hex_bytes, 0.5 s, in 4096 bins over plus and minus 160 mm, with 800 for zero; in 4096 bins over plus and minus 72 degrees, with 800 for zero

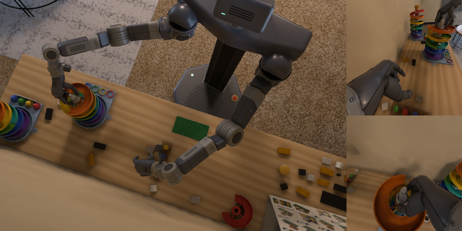R -468 1253 357, 43 88 -21, -48 3 -88, 20, tips 14 22 124, 15 70 125, 7 45 63, -11 43 56, -22 42 51. L -137 1273 89, -8 89 45, 97 -3 24, 27, tips 15 -17 125, 15 -76 126, 6 -43 74, -10 -40 66, -22 -39 60. Base. Camera 2250, 0 98 21, 100 0 0

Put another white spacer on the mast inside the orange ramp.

804807811800800800CCF7F075A81A7ED89D81E800800800800800800800800800800800800800800800B80800800800800800800800800800800800800800800800800800800
